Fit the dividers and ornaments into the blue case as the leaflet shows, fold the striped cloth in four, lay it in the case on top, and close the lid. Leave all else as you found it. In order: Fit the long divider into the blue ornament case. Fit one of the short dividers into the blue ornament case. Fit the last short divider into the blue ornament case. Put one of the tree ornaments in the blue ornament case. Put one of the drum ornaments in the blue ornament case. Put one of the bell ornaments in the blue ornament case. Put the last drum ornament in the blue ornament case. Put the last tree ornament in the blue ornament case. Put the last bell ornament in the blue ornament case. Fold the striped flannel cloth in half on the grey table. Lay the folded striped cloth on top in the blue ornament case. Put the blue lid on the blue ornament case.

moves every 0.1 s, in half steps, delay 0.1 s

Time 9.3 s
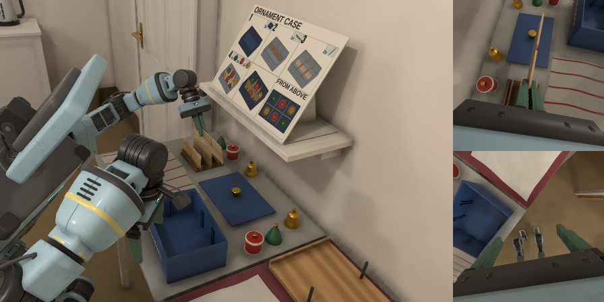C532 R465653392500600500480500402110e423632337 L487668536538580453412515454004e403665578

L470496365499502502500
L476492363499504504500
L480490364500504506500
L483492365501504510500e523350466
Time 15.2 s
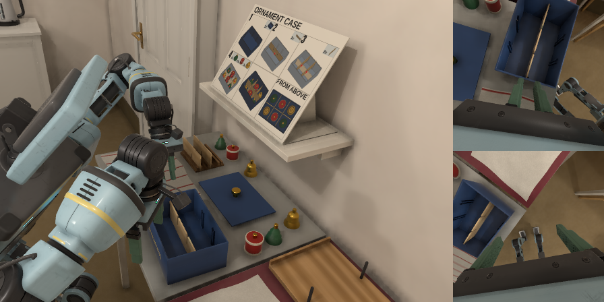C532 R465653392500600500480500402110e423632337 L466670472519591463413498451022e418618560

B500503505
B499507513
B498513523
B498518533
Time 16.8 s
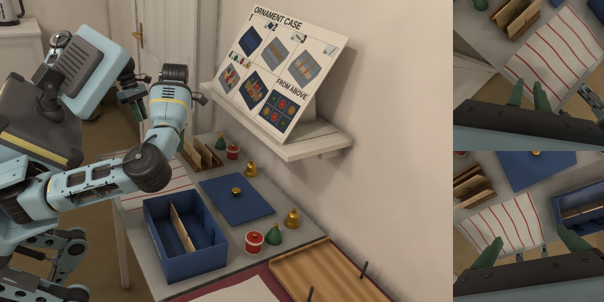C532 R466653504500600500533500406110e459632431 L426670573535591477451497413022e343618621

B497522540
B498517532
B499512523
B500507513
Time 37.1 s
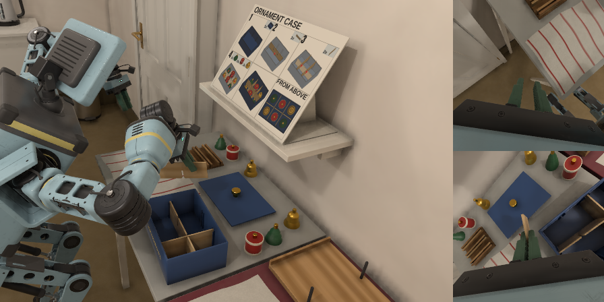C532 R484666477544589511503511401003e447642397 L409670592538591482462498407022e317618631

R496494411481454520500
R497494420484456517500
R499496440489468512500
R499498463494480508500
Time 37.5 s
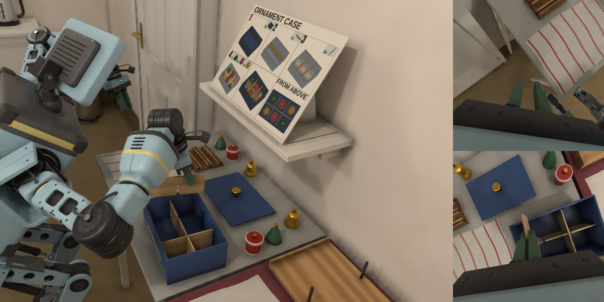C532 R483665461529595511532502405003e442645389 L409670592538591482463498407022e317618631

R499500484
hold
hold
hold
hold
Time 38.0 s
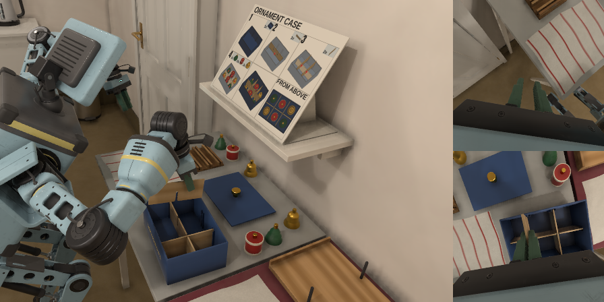C532 R483664456524596511540500408003e440646387 L409670592538591482463498407022e317618631

hold
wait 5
R500512500499498498500
R498526501
R498530499
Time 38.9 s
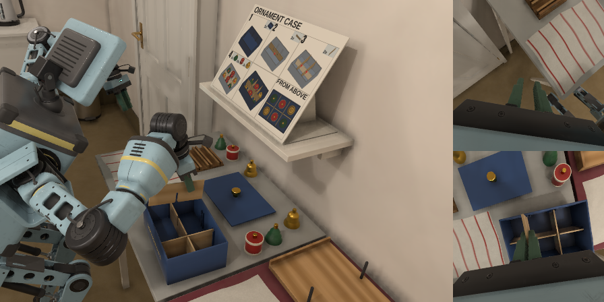C532 R483667456525596511541500409003e439647387 L409670592538591482463498407022e317618631

R499528498
R499526498
R500524500
R509518503499500498500
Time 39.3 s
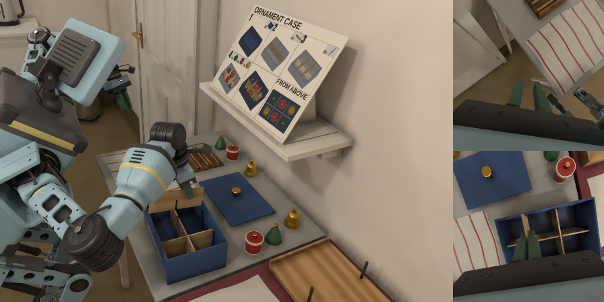C532 R482672456525596511541500409003e438649385 L409670592538591482463498407022e317618631

R517512507
R510512505503500495500
R500516500503500491500
R495522497505500488500
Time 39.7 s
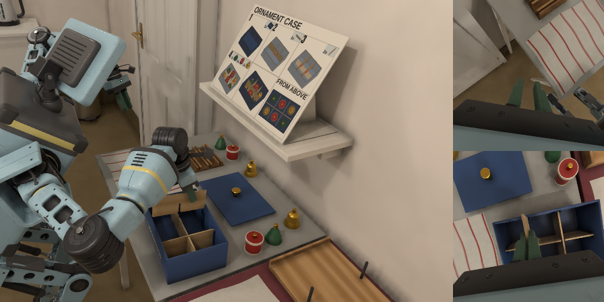C532 R484676456529595512541499409003e438651384 L409670592538591482463498407022e317618631

R493526496505500490500
R495530497504500493500
R498534499
R498540499
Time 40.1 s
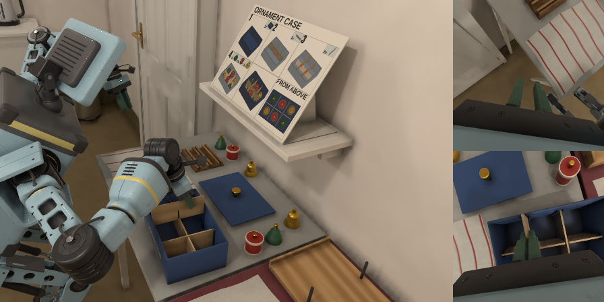C532 R483681456535593515541500409003e434653381 L409670592538591482463498407022e317618631

R498544499
R499546498
R499544498
R500536500
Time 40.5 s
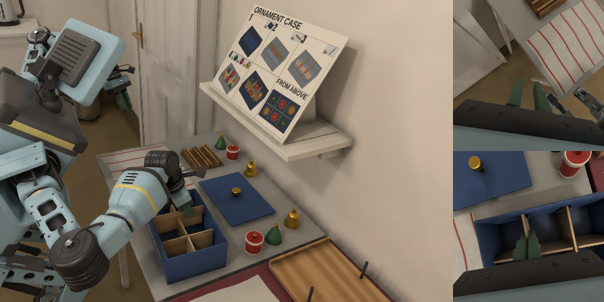C532 R483691456534593515541500409003e432655380 L409670592538591482463498407022e317618631

R500524500500500500519
R500512500
R500502500
hold
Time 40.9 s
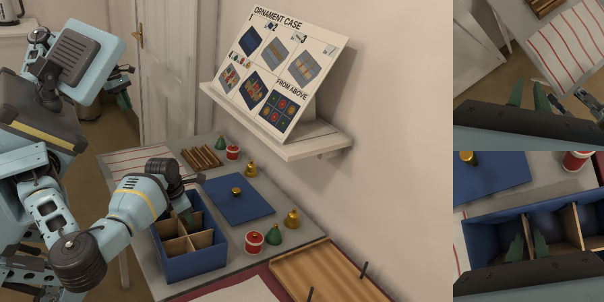C532 R483695456534593515541500409022e432656379 L409670592538591482463498407022e317618631

hold
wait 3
R498482499
R493462496
R488434495
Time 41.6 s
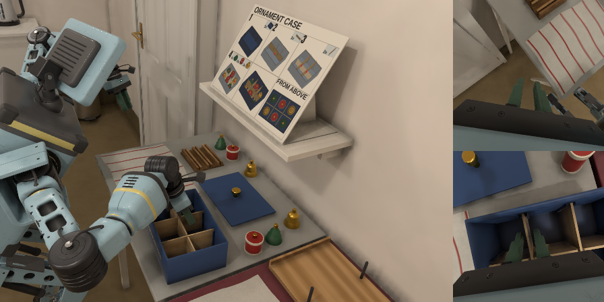C532 R483691456534593515541500409022e432656379 L409670592538591482463498407022e317618631

R487416498500500500514
R490420516500498500500e518474520
R496438541501494498500e532470530
R506458577505490496500e547468546
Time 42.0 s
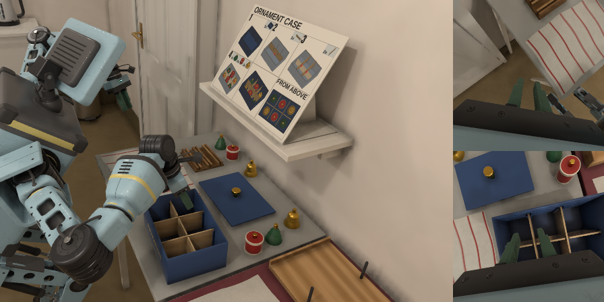C532 R480675459535592517543500410036e436651383 L409670592538591482463498407022e317618631

R513480607507488494500e558468562
R519496626508486491500e562470573
R521506632508486491500e559474580
R521512632508486491500e557484587
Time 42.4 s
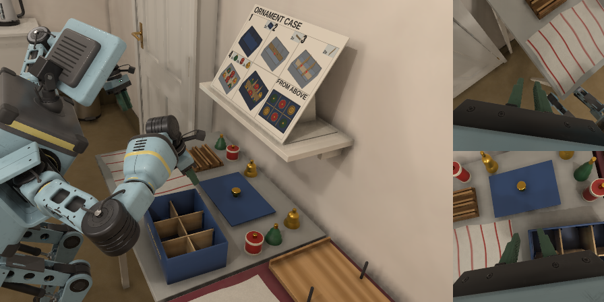C532 R484673481537590524551502414036e446646394 L409670592538591482463498407022e317618631

R523516633510484491500e552492589
R523520633510484491500e546498591
R522520631509486489500e539498597
R523520633509486489500
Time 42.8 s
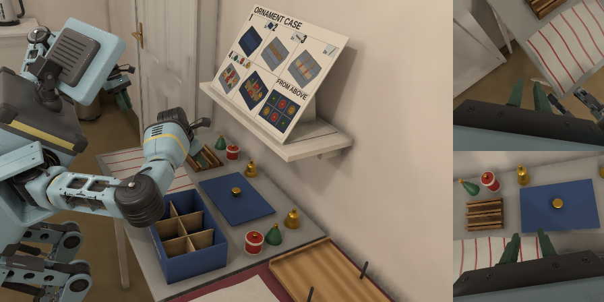C532 R488676510539586533560503420036e457643414 L409670592538591482463498407022e317618631

R523522633509486489500
R524522630509486489500
R524520629509486487500
R522520631509486487500
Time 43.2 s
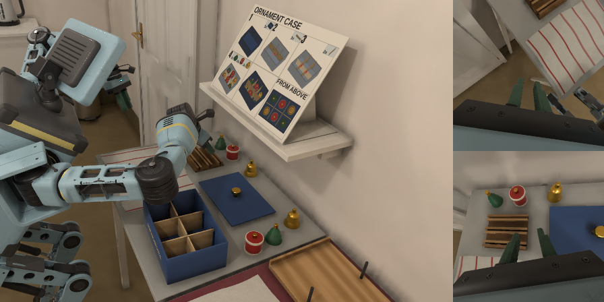C532 R494681542542580543569503428036e464645442 L409670592538591483463498407022e317618631

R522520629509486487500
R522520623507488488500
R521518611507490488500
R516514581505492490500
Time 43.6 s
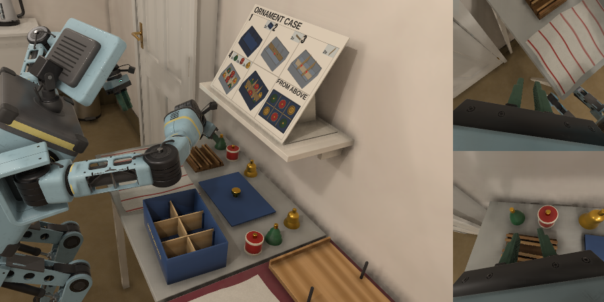C532 R498684566544575550575501434036e464648460 L409670592538591483463498407022e317618631

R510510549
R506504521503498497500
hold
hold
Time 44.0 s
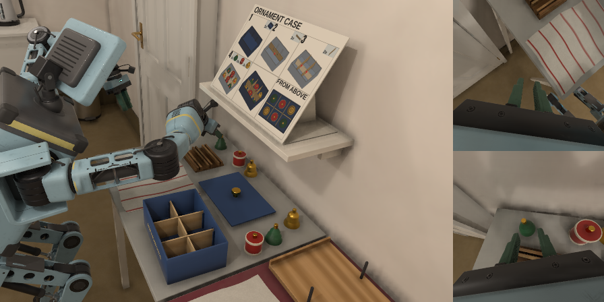C532 R500686576545572553577499436036e462651471 L409670592538591482463498407022e317618631

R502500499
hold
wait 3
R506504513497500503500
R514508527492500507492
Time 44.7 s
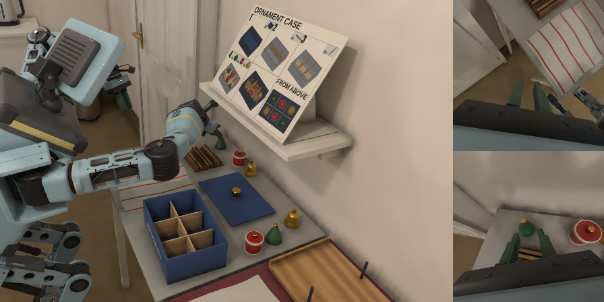C532 R500686575545572553577500436036e462651470 L409670592538591482463498407022e317618631

R520512540488500510500
R523514543488500510500
R520518538492500509500
R515524529
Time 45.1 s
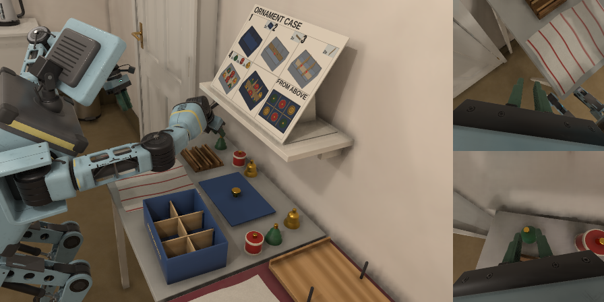C532 R504688583540578548577500436028e456652485 L409670592538591482463498407022e317618631

R511522517498500501500
R506512507
hold
hold
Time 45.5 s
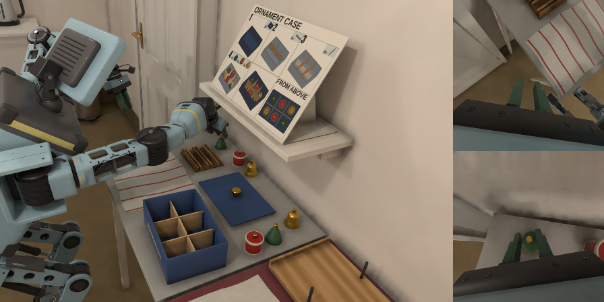C532 R507693587538580546577500436028e451654493 L409670592538591482463498407022e317618631

R502500499500502500472
hold
hold
hold
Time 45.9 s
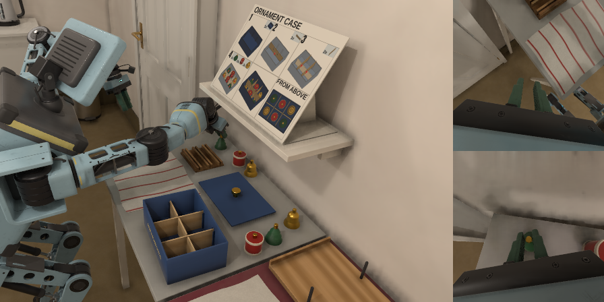C532 R507692587539580546577500436012e451654494 L409670592538591482463498407022e317618631

hold
hold
R500484500
R497468497501500498500
R490456486503504491500
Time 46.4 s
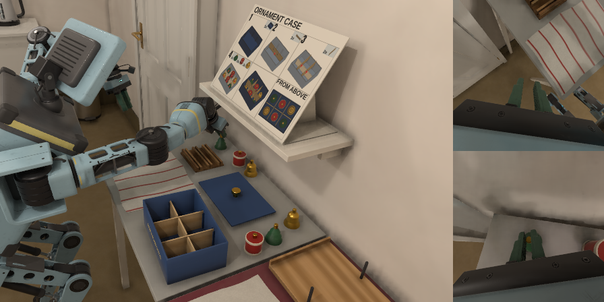C532 R507690587539580546577500436011e451652493 L409670592538591482463498407022e317618631

R484458474504506484500
R479462456505508482500e536462425
R474470435504510486500e534456411
R473472418503510489500e529460410
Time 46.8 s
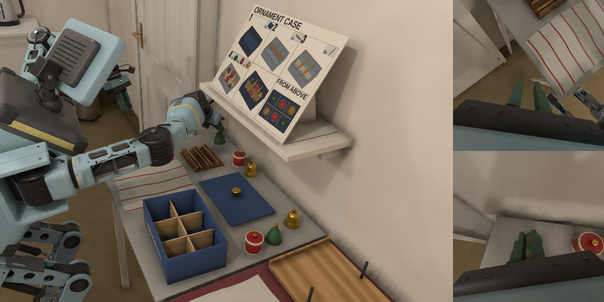C532 R503682580550573546573493431011e459644477 L409670592538591482463497407022e317618631

R472470400502510493500e523464401
R472472379500512500500
R474468370499512504500
R475468368500512506500
